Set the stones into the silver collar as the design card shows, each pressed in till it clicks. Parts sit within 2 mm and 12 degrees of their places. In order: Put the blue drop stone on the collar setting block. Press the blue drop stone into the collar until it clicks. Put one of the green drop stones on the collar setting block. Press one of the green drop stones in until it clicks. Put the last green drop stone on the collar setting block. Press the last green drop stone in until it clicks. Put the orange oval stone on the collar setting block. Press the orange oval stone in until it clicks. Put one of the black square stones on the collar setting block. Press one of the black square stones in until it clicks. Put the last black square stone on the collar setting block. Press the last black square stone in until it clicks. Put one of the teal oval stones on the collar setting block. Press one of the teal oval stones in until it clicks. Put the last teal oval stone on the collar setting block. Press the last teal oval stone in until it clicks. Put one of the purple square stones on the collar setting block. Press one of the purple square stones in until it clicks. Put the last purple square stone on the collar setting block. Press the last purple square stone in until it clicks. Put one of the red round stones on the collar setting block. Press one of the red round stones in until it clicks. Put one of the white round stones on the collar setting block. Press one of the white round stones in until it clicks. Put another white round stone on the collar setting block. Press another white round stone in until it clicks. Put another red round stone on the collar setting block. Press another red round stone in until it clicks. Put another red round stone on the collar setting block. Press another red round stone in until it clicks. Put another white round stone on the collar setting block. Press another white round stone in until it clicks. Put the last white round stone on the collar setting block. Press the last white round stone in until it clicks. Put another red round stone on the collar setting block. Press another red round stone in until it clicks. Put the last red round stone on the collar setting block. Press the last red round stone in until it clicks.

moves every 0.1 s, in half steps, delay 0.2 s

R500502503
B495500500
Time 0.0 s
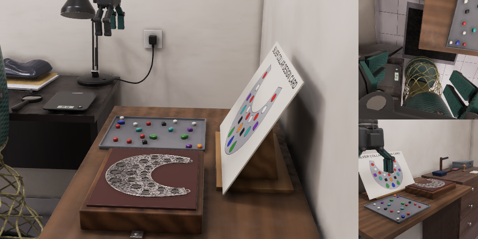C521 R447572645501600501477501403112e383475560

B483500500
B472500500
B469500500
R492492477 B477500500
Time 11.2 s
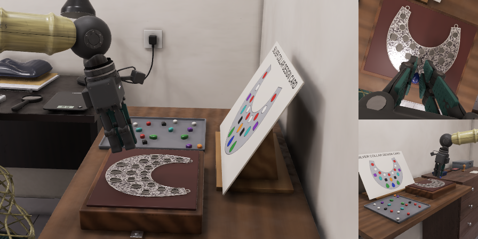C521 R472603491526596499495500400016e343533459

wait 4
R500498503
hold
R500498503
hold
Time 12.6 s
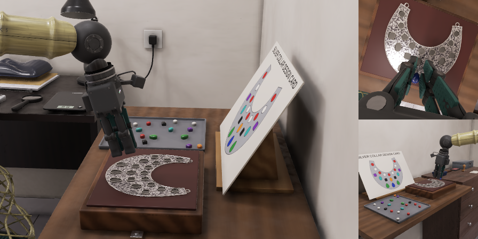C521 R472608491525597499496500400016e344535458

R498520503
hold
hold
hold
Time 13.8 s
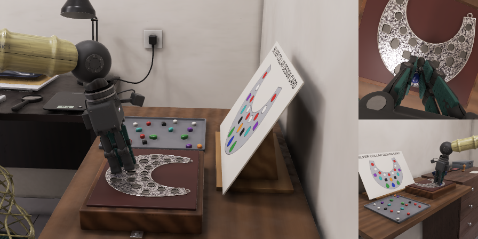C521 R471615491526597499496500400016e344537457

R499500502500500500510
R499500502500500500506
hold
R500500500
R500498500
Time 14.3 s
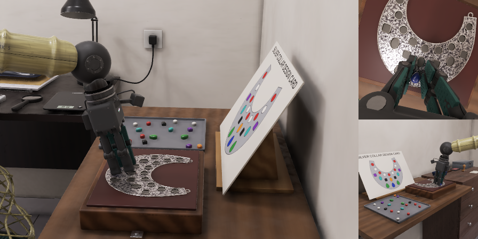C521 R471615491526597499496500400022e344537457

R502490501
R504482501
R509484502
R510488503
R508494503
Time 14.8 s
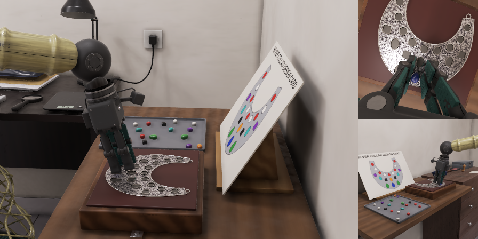C521 R471613491526597499496500400022e344536458

hold
hold
R500498500500500500478
hold
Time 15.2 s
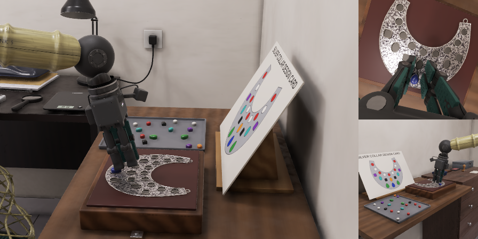C521 R473612491526597499496500400022e345536458

hold
hold
R500500503
R499506502
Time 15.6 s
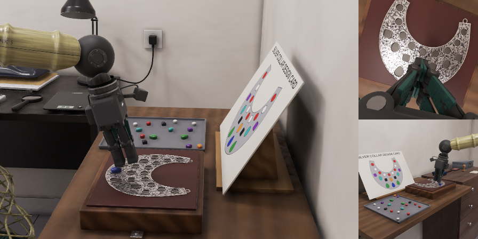C521 R473612491526597499496500400000e345536458

R499510502
R500512500
R502510501
R500514500e501512496
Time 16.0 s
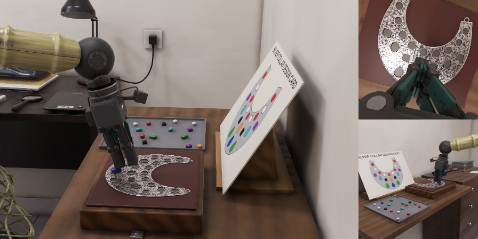C521 R473613491526597499496500400000e345536458

R500516500
R500516500
hold
hold
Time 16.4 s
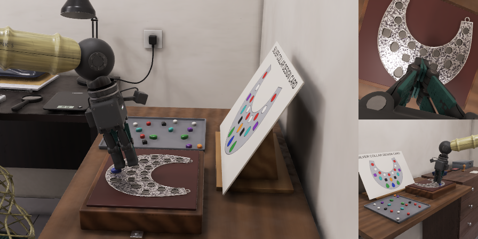C521 R473614491526597499496500400000e345537458

R500508500
R500498503
R501482508
R503466520500498500518
R509464542500486500500
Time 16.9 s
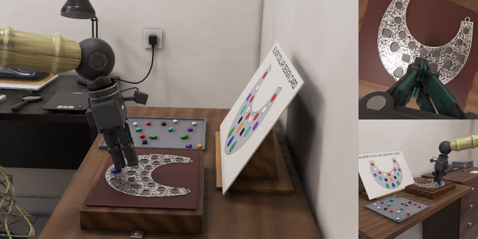C521 R473613491526597499496500400000e345536458

R515474561500474500500e523490512
R515486574500456500500e528502509
R513492580500438500500e530508507
R510496580502428501500e534514508
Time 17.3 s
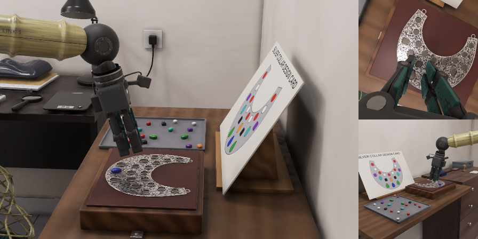C521 R476607505525597505521499402024e349534461

R510498580502424501500e538518509
R510500580503422500500e543520509
R509502579503420500500e546520512
R506504576501422498500e548518516
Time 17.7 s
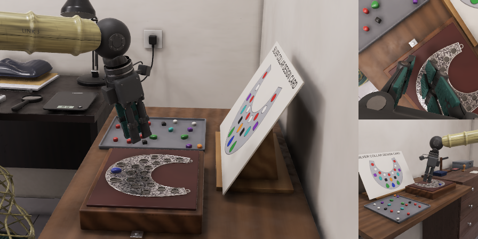C521 R478606522518597518570500429024e358537463

R504506575501422498500e552518521
R502506574502422501500e555520523
R504506572502422501500e560520527
R503510570503420500500e560518530
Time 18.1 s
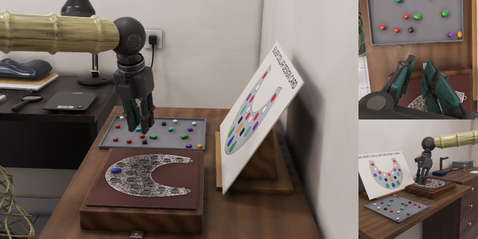C521 R479607535507597524596500472024e369541467

R503512567503422500500e559516534
R501512566500422500500e561518538
R504512562500422500500e562518541
R503518560500422500500e561518542
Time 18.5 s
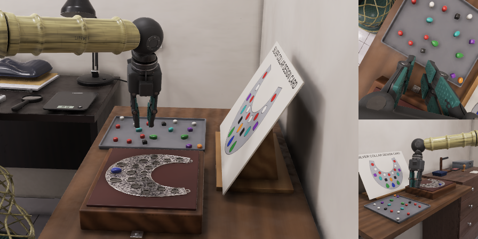C521 R480609550492597525595500530024e382544475

R504520558503422500500e559520544
R504522555503422500500e557518547
R506528549500424500500e554518548
R506530542500426500500e549520544
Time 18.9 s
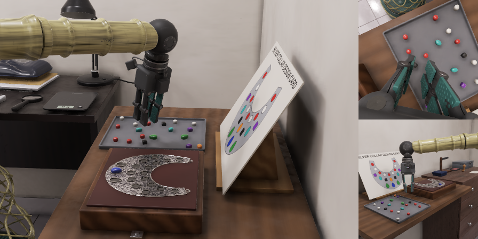C521 R481614562480596517563500578024e395548484

R505530531500430500500e540520537
R504528518500446500500
R502526511500462500500
R501518506501480498500
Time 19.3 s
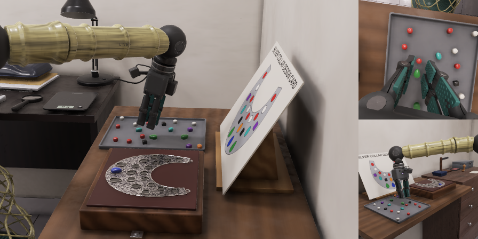C521 R482620569474596505518500598024e404552492

R499512502
hold
R500502500
hold
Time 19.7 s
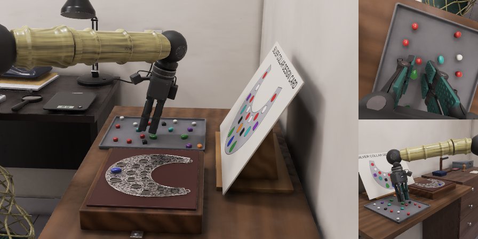C521 R482623569474597503509500600024e405553493

hold
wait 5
R498504499
R497506498
R498506496499502502500
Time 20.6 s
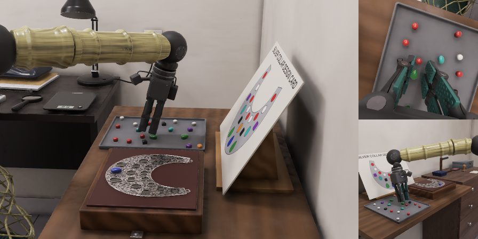C521 R482623569474597503509500600024e405554493

R500506497
R500508500
R499512502
R500510500
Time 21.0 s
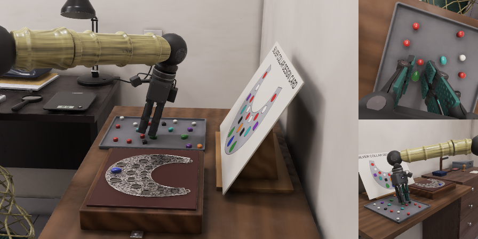C521 R482625569474596503510500600024e405554493

R500508500
R500504500
hold
R500500500498500499485
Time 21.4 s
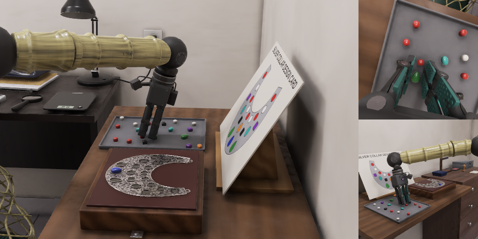C521 R482627569474596503510500600024e405555493

hold
hold
hold
hold
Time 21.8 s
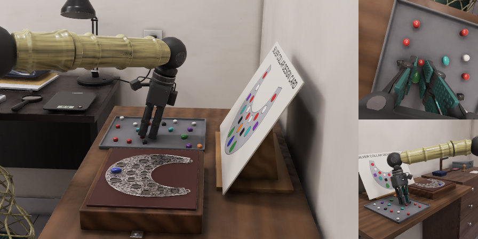C521 R482627568474597502510501600016e405555493

hold
R499494502
R500486500
R498474496e495498494
R497464490e490492490
R493462480502510501500
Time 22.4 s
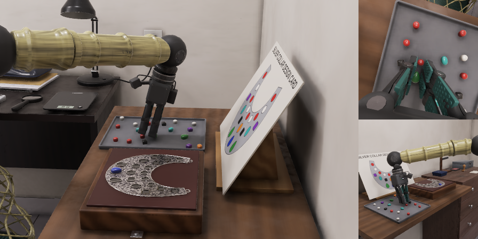C521 R481624568474597502510501600016e405554492

R491460471500522500500
R490466463500538500500
R491470461500554500500e459486462
R491476461500568500500e455490459
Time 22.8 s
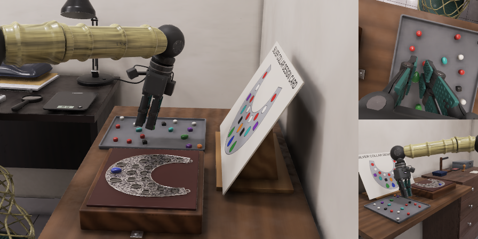C521 R480616562475597506526500597016e399550488

R491478461500574500500e451486459
R494482458500578500500e448488456
R497484458500578500500e448488459
R496488455500576500500e447488461
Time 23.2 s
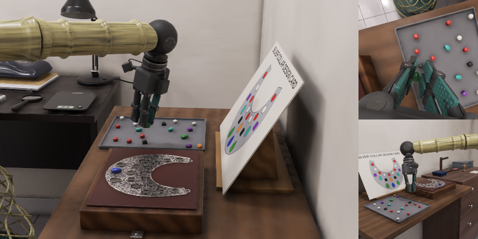C521 R478611554482597518572500570016e389547479

R497488453500578500500e445484464
R497486450500578500500e443484466
R497488450499576502500e445484470
R499492447497578500500e445488470
